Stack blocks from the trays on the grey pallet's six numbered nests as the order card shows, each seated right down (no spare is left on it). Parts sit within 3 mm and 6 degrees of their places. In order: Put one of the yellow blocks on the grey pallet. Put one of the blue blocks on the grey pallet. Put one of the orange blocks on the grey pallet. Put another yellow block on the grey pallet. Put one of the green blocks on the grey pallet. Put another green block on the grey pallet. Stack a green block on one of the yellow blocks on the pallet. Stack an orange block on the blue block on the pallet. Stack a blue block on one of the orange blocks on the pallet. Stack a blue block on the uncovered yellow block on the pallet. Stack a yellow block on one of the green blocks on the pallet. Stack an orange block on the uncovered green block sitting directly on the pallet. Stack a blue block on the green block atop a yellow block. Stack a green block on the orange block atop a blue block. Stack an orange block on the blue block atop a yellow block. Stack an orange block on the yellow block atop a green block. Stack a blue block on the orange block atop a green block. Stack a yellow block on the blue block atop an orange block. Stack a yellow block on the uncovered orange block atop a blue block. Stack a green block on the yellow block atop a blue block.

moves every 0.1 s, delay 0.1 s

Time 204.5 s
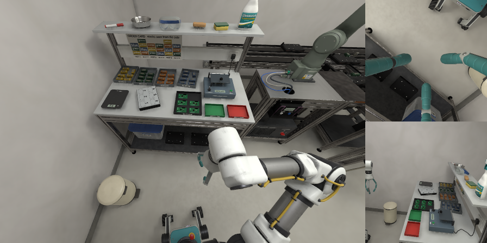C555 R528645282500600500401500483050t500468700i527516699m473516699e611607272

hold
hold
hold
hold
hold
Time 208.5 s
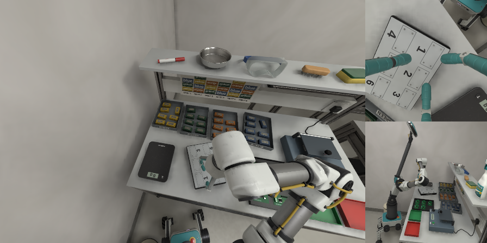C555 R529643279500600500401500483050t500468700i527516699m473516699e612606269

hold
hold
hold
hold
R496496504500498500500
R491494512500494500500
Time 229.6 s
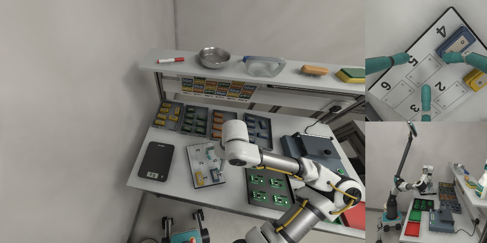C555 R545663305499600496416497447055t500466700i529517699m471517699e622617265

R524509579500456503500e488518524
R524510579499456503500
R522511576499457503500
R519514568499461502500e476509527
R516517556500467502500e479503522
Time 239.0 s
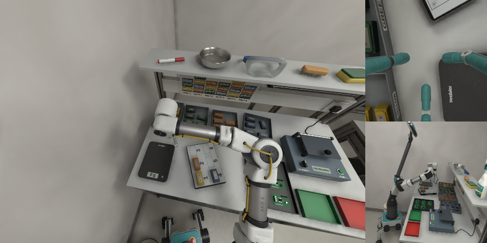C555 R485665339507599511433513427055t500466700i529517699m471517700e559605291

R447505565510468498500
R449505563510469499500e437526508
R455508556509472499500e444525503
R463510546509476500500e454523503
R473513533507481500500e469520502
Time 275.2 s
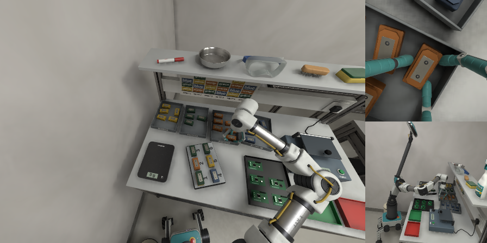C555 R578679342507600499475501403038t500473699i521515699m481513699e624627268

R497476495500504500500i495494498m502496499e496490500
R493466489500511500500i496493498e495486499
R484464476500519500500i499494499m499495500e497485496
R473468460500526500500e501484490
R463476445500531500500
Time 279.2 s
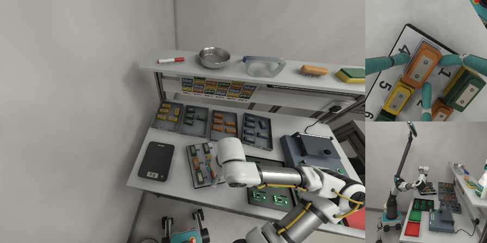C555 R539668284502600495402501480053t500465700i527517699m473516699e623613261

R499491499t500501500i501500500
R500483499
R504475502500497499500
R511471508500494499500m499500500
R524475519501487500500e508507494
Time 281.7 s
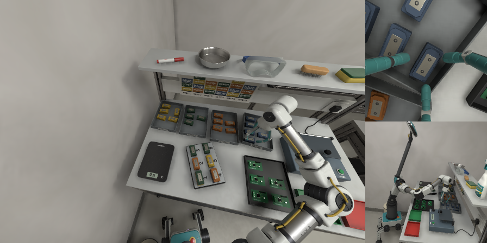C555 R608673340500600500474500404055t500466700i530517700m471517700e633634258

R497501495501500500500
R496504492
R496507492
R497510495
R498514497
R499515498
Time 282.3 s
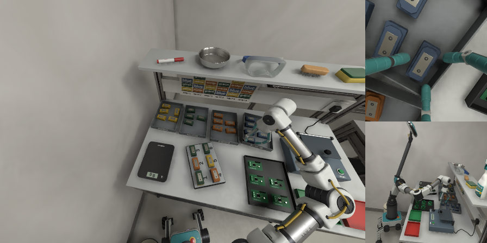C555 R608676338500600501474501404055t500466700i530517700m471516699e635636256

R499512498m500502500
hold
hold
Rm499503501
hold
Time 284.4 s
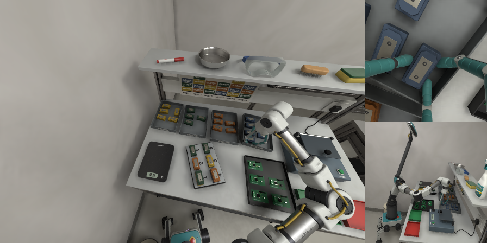C555 R608679338500600500474500404036t500472700i518512699m481513699e635637255

R487466494501507500500
R472465487500513500500i496496499m503497499e493486505
R454470479500518500500e493485506
R437478472500523500500e493485505
R424484467500526500500e491485508
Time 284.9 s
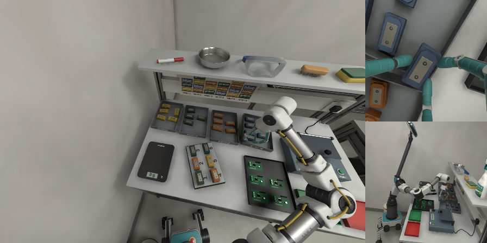C555 R598668334500600501460501408035t500472699i518513699m482513698e633632257

R418488464500527500500e488483511
R415489462500528500500e485480513
R414490462499528501500i496494498m501496499e481477516
R414490462499529501500e476474519
R413491462499529501500e472472521
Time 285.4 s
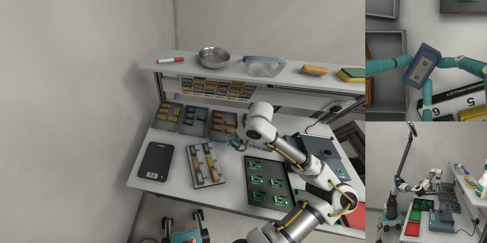C555 R567663321501600502430502429035t500472699i517513698m482513698e627623262

R413491462500529501500e467468521
R414491462500529501500i498494499e461464521
R415491462500529501500e456462520
R421496465500527501500e456465518
R430503469499524501500e460472516
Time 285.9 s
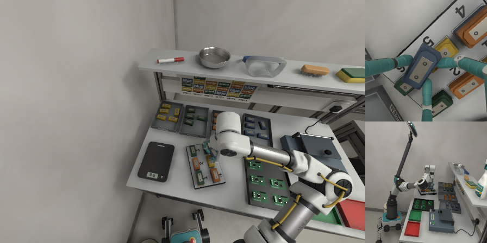C555 R533660306502600501408503461035t500472699i518513698m482512698e611608270

R447510476499519501500
R466514484499513501500
R482513491
R492508496
R497503498500501501500i497493499
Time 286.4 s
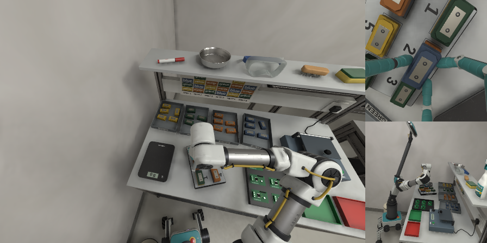C555 R517665299502600500402502482035t500472699i518513698m482512698e603603274

hold
R499499499
R499499499
hold
R499500499
R499503500499500500500
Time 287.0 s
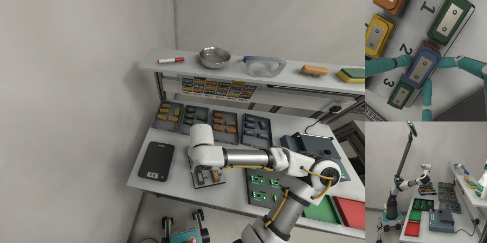C555 R516665299501600500402501482035t500472699i518512699m482512698e603603274

R499505500
R499505500
R499505499
R499505499
R499505499
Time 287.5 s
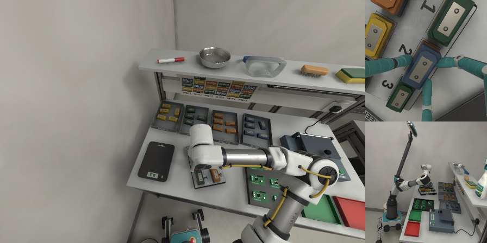C555 R516668299501600499402501482035t500472699i518512699m482512698e603604275

hold
Ri497492498m501497500
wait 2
R499499499t500505500i498495499m501498500
R498498498t500501500i499499500m500499500
Rt500499500i501500500m499500500
Ri501501500m498501500
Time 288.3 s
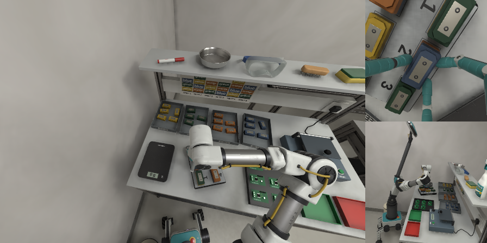C555 R516668299501600499402501482037t500469700i518513699m481513698e603605276

R499499499t500499500i502501500m498501500
Rt500498500i503501500m497502500
Rt500494500i507503500m493504500
Rt500495500i509504501m493503501
Rt500499500m494502501
R499497499t500502500
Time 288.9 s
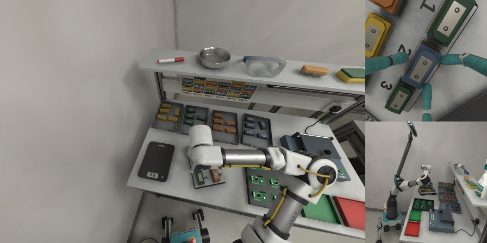C555 R516668299501600499402501482054t500464699i528517700m473517699e603605276

R499491499m498500500
R501483499500499499500i501500500
R506475501500497499500e502494494
R514471504500495499500e508496491
R532475512500491499500e518506490
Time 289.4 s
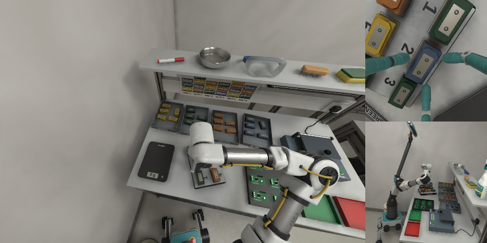C555 R518662300502600499402502480055t500466700i529517700m471517699e603603274

R551483519500486498500e530517488
R567493527500482498500e539529487
R576500530500479498500e542534485
R580504531500478497500e541537484
R581506532500478497500e537535483
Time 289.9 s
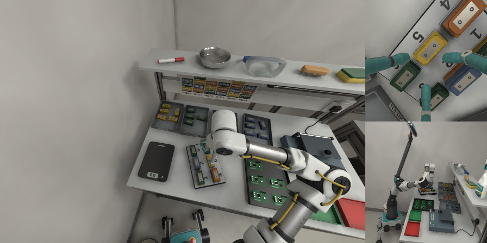C555 R543659310503600499409503458055t500466700i529517700m471517699e617612268

R581507531500478496500e534534482
R582507532500478496500e530532482
R582507531501478496500e526531484
R582508532501478497500e523528484
R582508531501478497500e520524484
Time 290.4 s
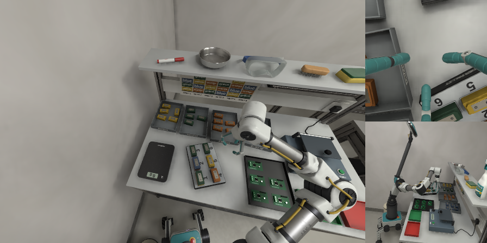C555 R575662323506600501426505433055t500466700i529517700m471517699e629624261

R582507531501478497500e517521485
R582507531501478496500e513519489
R582507532502478496500e510516492
R581507531502478496500e507513495
R579508531502478497500e505511496
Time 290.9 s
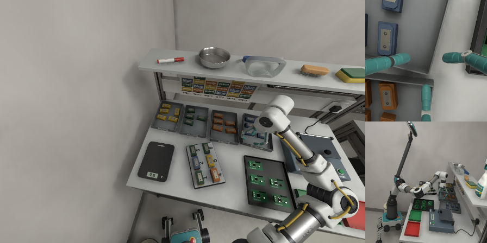C555 R607666337509600504450508414055t500466700i529517700m471517699e634631257

R571509527502480497500
R560511523502483497500
R543513516502487497500
R527512510502491498500
R514508505
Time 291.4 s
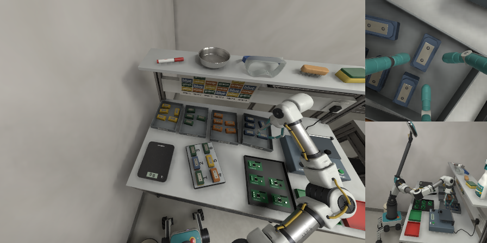C555 R630671346510599507470510405055t500466700i529517700m471517699e634635256

hold
R501500500
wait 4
R498498499
hold
hold
R497501494500499500500
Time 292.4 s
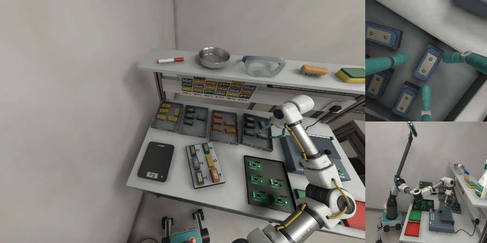C555 R631672347510599508472511405055t500466700i529517700m471517699e635635256

R496504491
R496510490500498500500
R497515494
R498518497
R499518498500500501500
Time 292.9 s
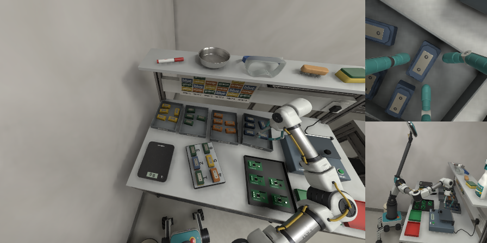C555 R631676345510599508473511404055t500466700i529517700m471517699e637638253

R499513498
hold
R499502498500500500500
hold
hold
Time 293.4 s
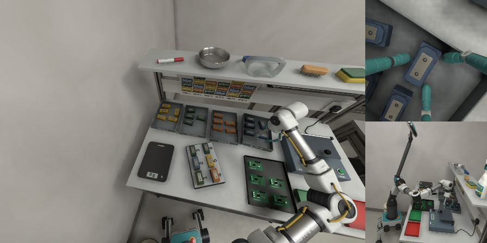C555 R630680345509599508473511404055t500466700i529517700m471517699e637639252

hold
R499498499
Rt500506500i495497500m504497500
Rt500510500m508495500
Rt500505500i495497500m504498500
Rt500500499i495497500m500501500
Rt500504499i495496499m504497499
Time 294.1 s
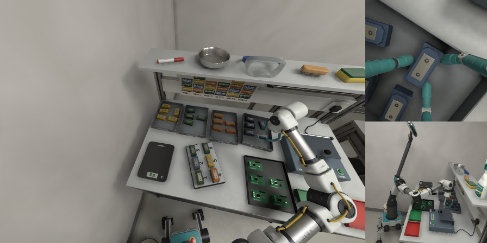C555 R630680345509599508473511404044t500471700i524515700m475515700e637639252

R499498499t500508498i492495497m508495498
R499493499m508495498
R498486498500501500500
R492476495500504500500t500507499m504495499
R481468491500509500500i498496500
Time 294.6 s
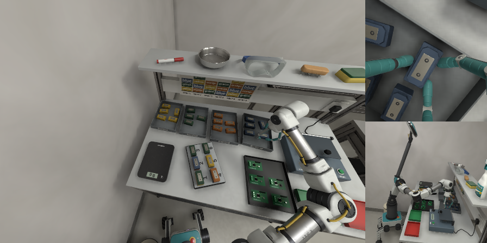C555 R630677344509599508472510405037t500473699i519514698m480514699e637638253

R465467485500514500500e493485506
R448473478500518500500
R434480472499522500500
R424486467499525500500e494489505
R418488465499527501500e491485509
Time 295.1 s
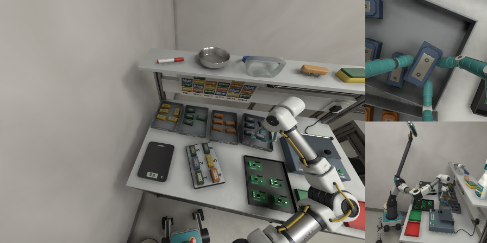C555 R611668336511599506450511414037t500473699i519514699m480514699e635633255

R415489462499527501500m503494499e488480511
R414489462499528501500e485477513
R413490462499528501500e481475517
R413491462498528501500e477472519
R413490462498528502500e474471520
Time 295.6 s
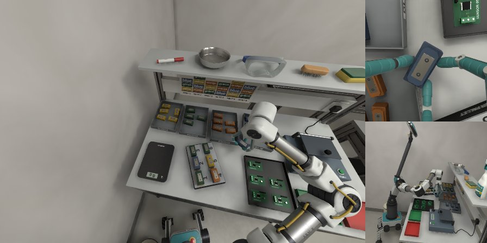C555 R578664322512599501422510439037t500473699i519514699m480514699e629624260

R414490462499528502500e470469521
R414490462499528502500e466466520
R419493464499526502500
R427498468499524502500i499495498m503494498
R443505475499519502500
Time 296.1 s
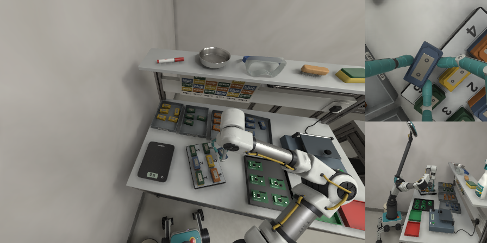C555 R546661308511599496405509470037t500473699i519513699m480514699e616610268

R462510483499513501500
R479511490499508501500
hold
R496503497
hold
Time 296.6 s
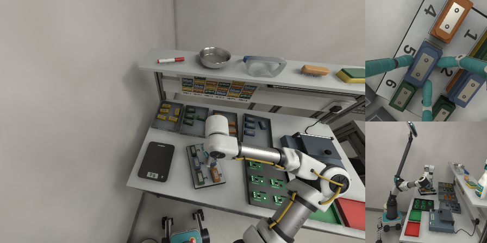C555 R536665303509599494402508482037t500472700i519513698m480514698e612608270

hold
R499499499t500508498i499496500m502493499
hold
hold
hold
R500499499
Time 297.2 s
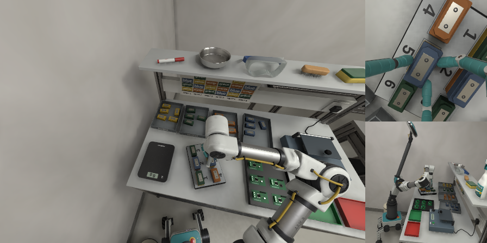C555 R536665303509599494402508482037t500472699i519513698m479513699e612608270

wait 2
R499501500500500499500
R499504501
R499505501
R499506500500500499500e500500500
R499505499e500500500
R499505498
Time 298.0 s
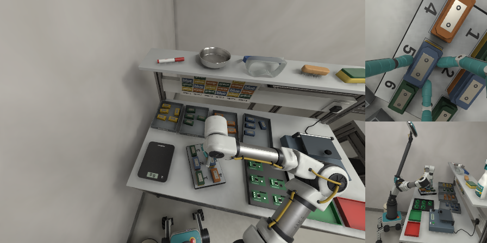C555 R537667304510599494402509482037t500472699i519513698m479513699e611608271

hold
R499502499
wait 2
Rt500504499i500498500m501497500
R499499499t500501500i499500500m500501500
Rt500499500i501501500m499500500
